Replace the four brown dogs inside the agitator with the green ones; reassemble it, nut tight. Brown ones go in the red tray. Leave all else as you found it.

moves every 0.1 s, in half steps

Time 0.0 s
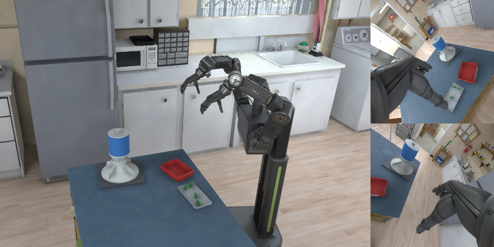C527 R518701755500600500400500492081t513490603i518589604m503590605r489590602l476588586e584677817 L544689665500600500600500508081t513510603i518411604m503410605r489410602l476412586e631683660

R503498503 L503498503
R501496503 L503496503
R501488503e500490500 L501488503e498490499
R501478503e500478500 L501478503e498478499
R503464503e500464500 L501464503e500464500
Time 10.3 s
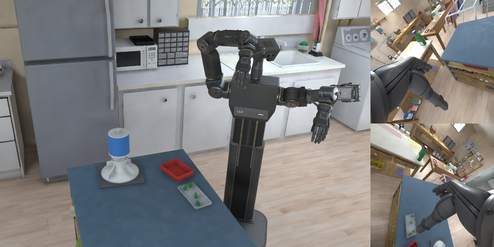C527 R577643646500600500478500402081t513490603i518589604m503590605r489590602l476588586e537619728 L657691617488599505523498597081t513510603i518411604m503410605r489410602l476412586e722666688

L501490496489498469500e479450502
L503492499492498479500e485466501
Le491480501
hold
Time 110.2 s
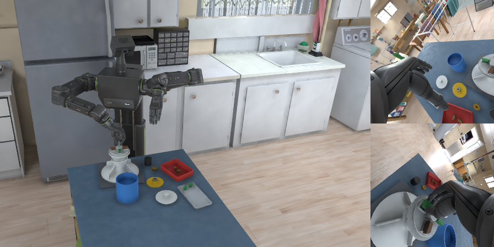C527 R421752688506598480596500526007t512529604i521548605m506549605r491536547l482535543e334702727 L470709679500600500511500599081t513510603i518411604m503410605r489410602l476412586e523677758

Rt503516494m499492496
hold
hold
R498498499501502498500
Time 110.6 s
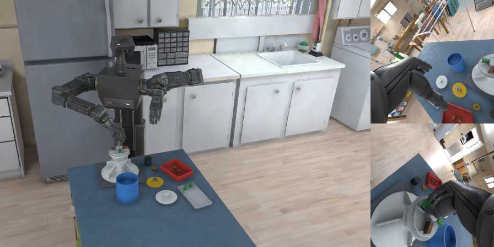C527 R421752688506598480596500527007t513529604i521549605m506549605r491536547l482535543e334702727 L470709679500600500511500599081t513510603i518411604m503410605r489410602l476412586e523677758

R497500497
R497504497
R498510499501502498500
R497512501
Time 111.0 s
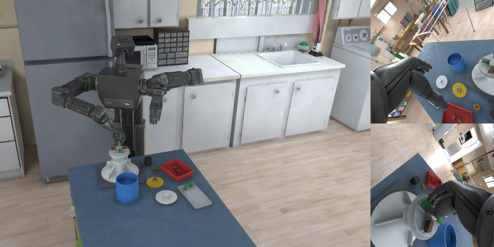C527 R421753687506598480597499526007t513529604i521549605m506549605r491536547l482535543e334703727 L470709679500600500511500599081t513510603i518411604m503410605r489410602l476412586e523677758

R499514502
hold
hold
hold
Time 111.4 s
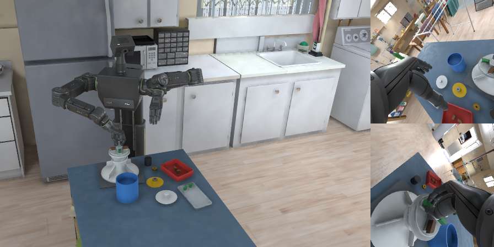C527 R421755687507598481597499525007t513529604i521549605m506549605r491536547l482535543e334704727 L470709679500600500511500599081t513510603i518411604m503410605r489410602l476412586e523677758

hold
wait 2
Li501500500r500507501l500501501
Lm501500500r500532497l501517506
Li502500500m502500500r501553476l505544499
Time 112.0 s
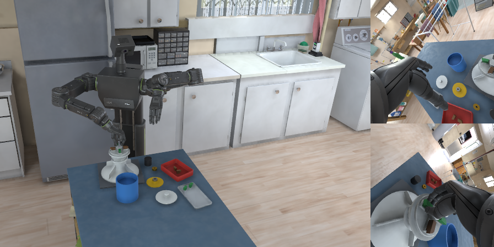C527 R421755687507598481597499525007t513529604i521549605m506549605r491536547l482535543e334705727 L470709679500600500511500599081t513510603i519411604m504410605r489431602l477422590e523677758

Lr502547460l506553476
Lr501524458l504536460
Lr501505475l501512466
Lr500500493l500499485
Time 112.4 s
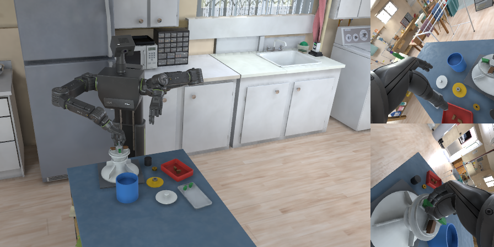C527 R421755687507598481597499525007t513529604i521549605m506549605r491536547l482535543e334704727 L470709679500600500511500599081t513511603i520411604m505410605r491467557l482468553e523677758

Lr501500498l501500497
Rt501508498i499496499m499496499 L492504504500498500500t500495501i500508501m500506500r500499498l501500498
R497498503t499500500i500499500m500499500 L484514505500496500500t500489501i500514501m500511500r500499498e496510486
Rt500499500i500501500m500501500 L469530505500492500500t500489501i500514501m500512500e492510479
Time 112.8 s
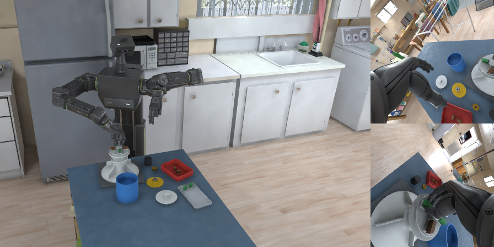C527 R421755687507598480597499525009t513528605i521549605m506549605r491536547l482535543e334705727 L469710679500600500510500599071t513503604i520422606m505418605r492466556l482467550e523677757

Rt500499500i500502500m500502500 L454546506500488500500t500487500i500511500m500512500
Rt500499500i500503500m500503500 L441560506500484500500t500488500i500504500m500512500
Rt500498500i500503500m500503500 L430572509500482500500t500495500i500504500m500505500
R497488503t500492500i500508500m500508500r500500502l500500502 L424578509500480500500t500495500i500504500m500505500
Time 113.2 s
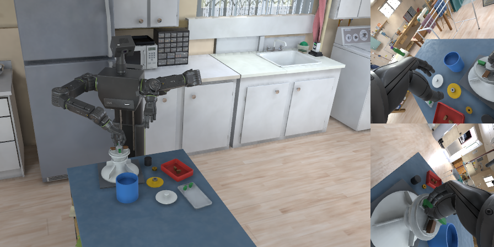C527 R421755687506598481597499525014t513526605i521552605m506553605r491536547l482535543e334705727 L460719680500600501502499600050t513492605i520429606m505430605r491466556l482467550e520677753

R499470502t500487500i500513500m500513500r500499503l500499503 L419582510498478499500t501486499i500507500m500506499r500500499l500500499
R478458503502502501500t500487500i499514500m500514500r500498504l500498505e486476506 L419584510498478499500t500499500i500501500m500502500l500500499e438478436
R439458506506506502500t500491500r500499504e457476516 L417586509497478501500t500490499i500506499m500506499e431480434
R397468507510508503500r500500503l500500502e428482527 L417586511499478502500t499505500i500499499m500499500l500500501
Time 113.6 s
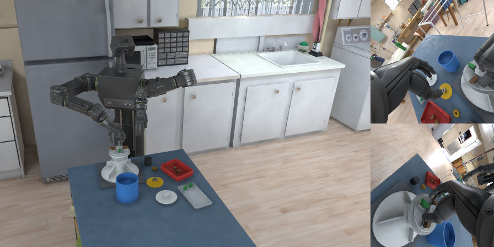C527 R417749687506598482597499524042t513512605i520567605m506567605r492534552l482533548e332702728 L449732680500600500490500600037t513484604i520435605m505435605r492466555l482467549e512674744

R365482509511512504500r500501503l501500501e402494542 L417586511499478502500i500499500r500500501l500500501
R350490511513512504500r500500502l501500501e398498549 L419582510500478500500
R343498511513514504500r500500502e401506552 L425576510500480500500
R341500512516514503500l500500501e403508559 L436566509500482500500
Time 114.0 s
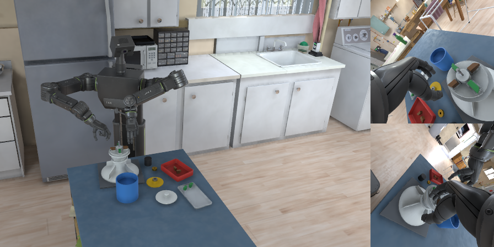C527 R395748689503599488598499517044t513511605i520567605m506568605r492534555l482533549e317701735 L437745681500600500479500598044t512489604i520433605m505433605r492466556l482467550e499673733

R341502512516514503500l500500501e411510562 L447556508500486500500e427504453
R341502512516514503500r500499501e419508562 L462540507500490500500
R343502511516514503500
R358502511513512504500
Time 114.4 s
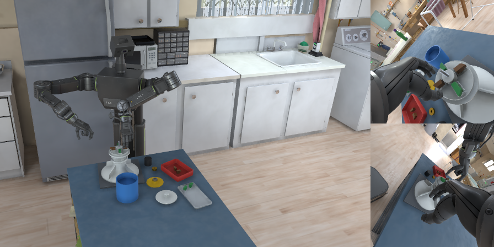C527 R371748690502600495599499510044t513511605i520568605m506568605r492533556l482533550e303702744 L431751682500600500474500596044t512489604i520433605m505433605r492466556l482467550e490674727

R384502509511510504500
R418502507510508503500
R452500506506504502500 L501500503
R478500503
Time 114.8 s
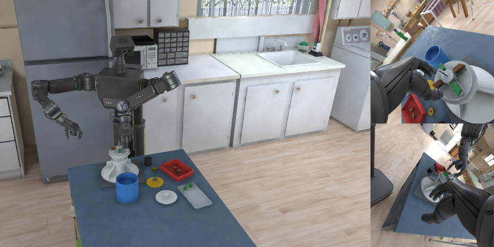C527 R358749691500600500600500506044t513511605i520568605m506568605r492533556l482533550e297704750 L430751682500600500474500596044t512489604i520433605m505433605r492466556l482467550e489674727

hold
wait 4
R504498501 L504500501
hold
hold
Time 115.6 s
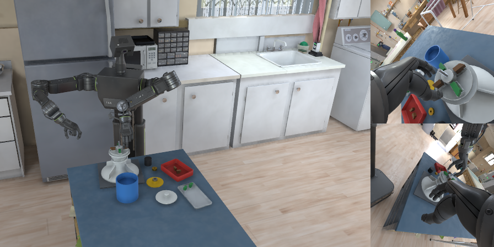C527 R358749691500600500600500506044t513511605i520568605m506568605r492533556l482533550e297704751 L431751682500600500474500596044t512489604i520433605m505433605r492466556l482467550e490674727

L504500501
hold
hold
L501508503499502502500t500494500i500506500m500505500
L501516504499506502500t500488500i500511500m500511500
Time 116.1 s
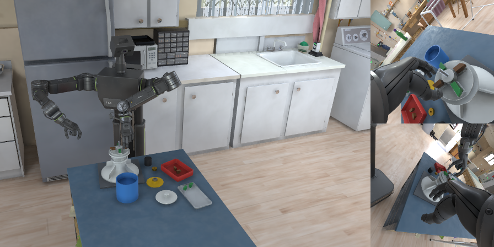C527 R358749691500600500600500506044t513511605i520568605m506568605r492533556l482533550e297704751 L431752682500600500474500597039t512487604i520436606m505435605r492466556l482467550e490674727

L501522504t500488500i500512500m500511500
L501520504t500489500i500513500m500511500
L501514503t500490500i500507500m500510500
Lt500494500i500506499m500504500
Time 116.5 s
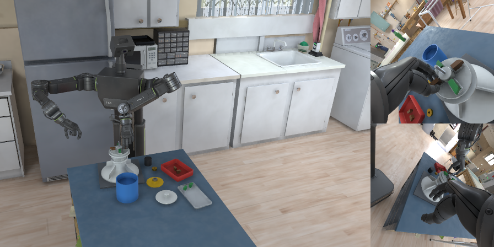C527 R358749691500600500600500506044t513511605i520568605m506568605r492533556l482533550e297704751 L431755682500600500476500597012t512473605i520449606m505449605r492466556l482467550e490676726

Li500504500m500505500
L501496503t501498499i500503499m500501499
L501478503t501491497i499505498m500504498r500500498l500500498
L507458504t502485494i498508497m500506497l501500498
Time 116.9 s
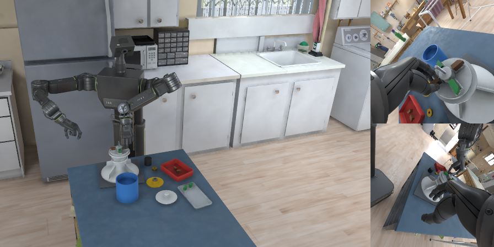C527 R358749691500600500600500506044t513511605i520568605m506568605r492533556l482533550e297704751 L431754682500600500476500597009t513471604i520451605m505450604r492466555l482467549e490676726

L534442507t502483494i498508497m500507497r500500497e535474534
L570446512i499509497l501500498e568482551
L606486515i499509497m499508497r500500498
L633538517r500500498l500500498e620560557
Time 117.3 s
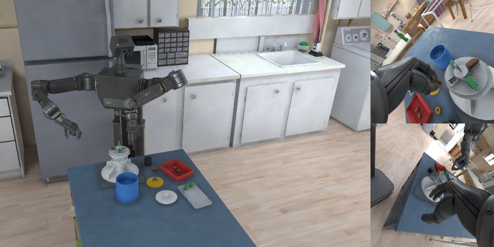C527 R358749691500600500600500506044t513511605i520568605m506568605r492533556l482533550e297704751 L441748684499600500476500597007t513470604i520451605m506451605r492466552l483467547e499673733

L647580520502496501500r500500498l500500498e628604558
L651604521503490499500e629630564
L651614521501482498500r500500498l500499498e613638572
L651618521499474497500e591630575
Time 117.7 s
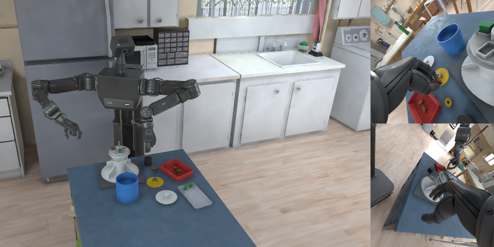C527 R358749691500600500600500506044t513511605i520568605m506568605r492533556l482533550e297704751 L463763686499600501472499596007t513471604i520451605m505451605r492467550l482467545e518690742

L650618523499466497500e574612578
L648620522499458497500r500499498l500499498e557596573
Re504504495 L640620522499456497500e538576558
Re501504496 L624616519499458497500e523562541
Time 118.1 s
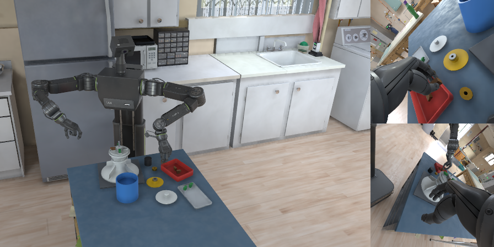C527 R358749691500600500600500506044t513511605i520568605m506568605r492533556l482533550e297704751 L485781689499600500453499588007t513471604i520451605m505451605r492466548l482465543e528706753

L590600514499470497500
L554578509498482499500r500499499
L525550506
L508526502500496500500
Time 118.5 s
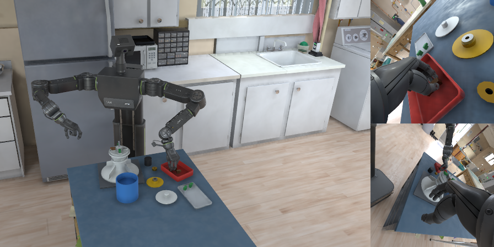C527 R358749691500600500600500506044t513511605i520568605m506568605r492533556l482533550e297704750 L494792690500600500444500583007t513471604i520451605m505451605r492465547l482465543e530712756

hold
hold
hold
hold
L499498502t501492498i499504499m500504499
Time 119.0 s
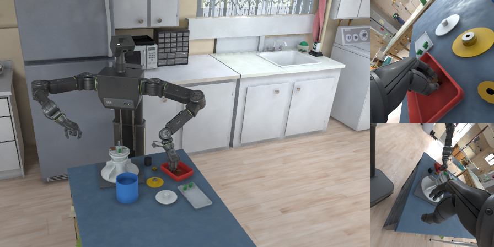C527 R358749691500600500600500506044t513511605i520568605m506568605r492533556l482533550e297704750 L495794690500600500443500582007t513471604i520451605m505451605r492465547l482465543e529712756

Lt501500500i500500501m500501500
Lt500501500i500499500m500499500
Lt500501500i500498500m500498500
Lt500501499i500498499m500497499
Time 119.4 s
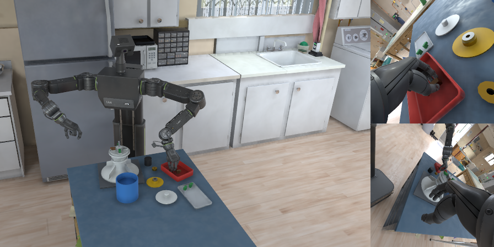C527 R358749691500600500600500506044t513511605i520568605m506568605r492533556l482533550e297704750 L495794690500600500443500582010t513473604i520450606m505450605r492465547l482465543e529712756

L499494502t500502500i500497500m500497500
L499480502t500508500i500491500m500492500r500501503l500500502
L503462499498498499500t500514501i500486500m500487501l500501503
L517450478498492499500t500514500i500487499m500487500r500501506l500502505
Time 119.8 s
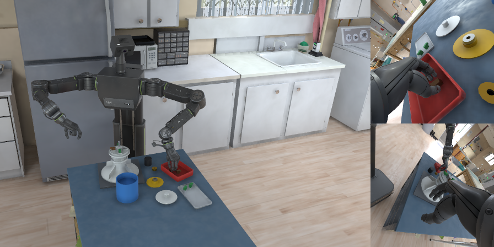C527 R358749691500600500600500506044t513511605i520568605m506568605r492533556l482533550e297704751 L495792690500600500443500582026t513480604i520441606m505441605r492466549l482466544e530712756

L538446453500482500500i500492500m500491500
L562456423500472500500i500496500l500500503
L580470402500464500500r500500503l501500502
L588484388500458500500r500500502
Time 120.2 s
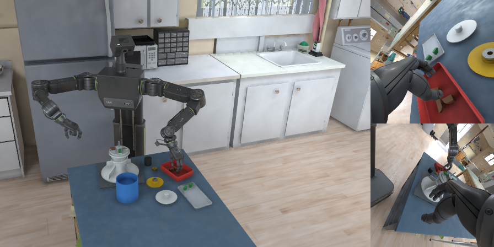C527 R358749691500600500600500506044t513511605i520568605m506568605r492533556l482533550e297704750 L501785682500600500436500577043t512489604i520433605m505433605r492466553l482467548e529710754

L593492385498456499500e454496420
Re503494499 L592502384498456499500l500500501e441498414
L588510390498458499500
L570520413499468497500
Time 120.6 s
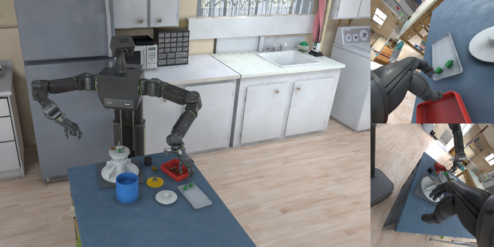C527 R358749691500600500600500506044t513511605i520568605m506568605r492533556l482533550e297703751 L516785663499600501419499558044t512489604i520432605m505433605r492466555l482467550e521710742

L548530442499478497500
L524528470497488497500
hold
hold
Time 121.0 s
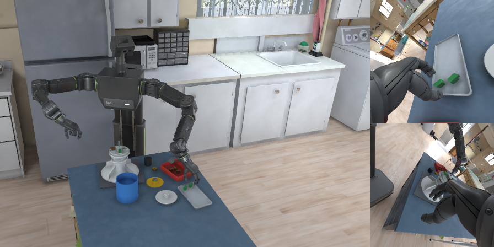C527 R358749691500600500600500506044t513511605i520568605m506568605r492533556l482533550e297703751 L522789655500600501414500550044t513489604i520432605m505433605r492466555l482467550e515713736

L500500500
hold
R499500502 L499498502500500500500
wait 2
L499508504t500497500i500503500m500503500
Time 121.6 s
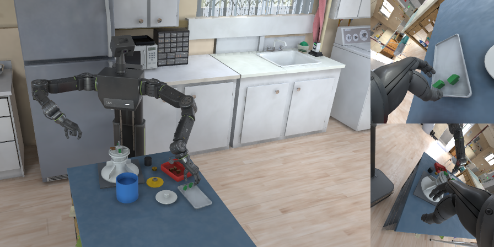C527 R358749691500600500600500506044t513511605i520568605m506568605r492533556l482533550e297703751 L523790655500600500413500550044t513489604i520432605m505433605r492466555l482467550e515713735

L498518506t500491500i500509500m500508500
L498522506t500488500i500512500m500512500
L499520504t500489500i500512500m500512500
L499512504t500490500i500512500m500512500
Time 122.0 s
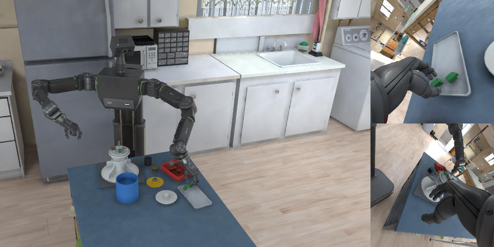C527 R358749691500600500600500506044t513511605i520568605m506568605r492533556l482533550e297703751 L523793655500600500413500550023t513479604i520444605m505444605r492466555l482467550e515714735

Lt500491500i500506500m500505500
Lt500498500i499505500m500505500
L497498503t500497500
L488486505500502500500t501496499i499504499m500504499
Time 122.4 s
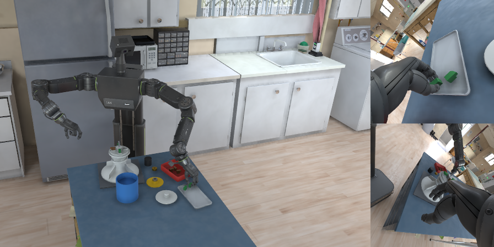C527 R358749691500600500600500506044t513511605i520568605m506568605r492533556l482533550e297703751 L522793655500600500413500550011t512473604i520450606m506450606r492466555l482467550e514715735

L472472510500506500500t501488496i499506497m499505497r500500498l500500498
L437452520500516500500t502483493i499509496m499507496
L402434530500524500500r500500497l501500498e521462519
L372422539500532500500t502484494i498509497m500508497l501499498e517460518
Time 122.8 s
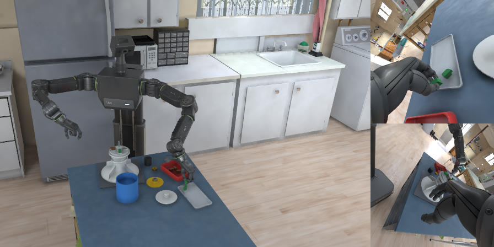C527 R358749691500600500600500506044t513511605i520568605m506568605r492533556l482533550e297703751 L515788657500600500417500555007t513471604i520452605m505451605r492466553l482467548e517712737

L356416544500534500500i498509497r500500498e512458514
L346414547500536500500r500500498l500500498e504464506
L344414549502538501500e498466499
L341412550502538501500m499508496r500500498l500500498e485458487
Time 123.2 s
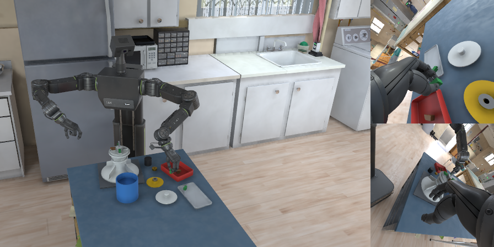C527 R358749691500600500600500506044t513511605i520568605m506568605r492533556l482533550e297703751 L493776663500600499428501569007t513471604i520452605m506452605r492466551l482467546e518706739

L341412550502538501500e472444476
L343412551502538501500t501484494r500500498l500500498e461424471
L343412551502538501500e448410466
L343414551502540501500e433394466
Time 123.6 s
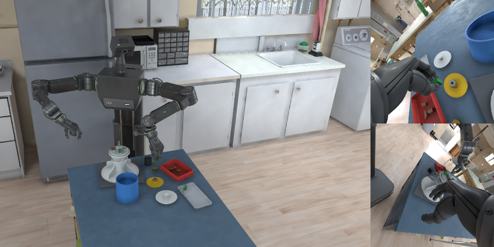C527 R358749691500600500600500506044t513511605i520568605m506568605r492533556l482533550e297703751 L470763670500600499443501582007t512471604i520452605m505452605r492466549l482467544e514697735

L343414551502538501500r499499499l500499499e422394467
L343416551502538501500e411394469
L346424549500538500500e408408473
L360454545500534500500e413438470
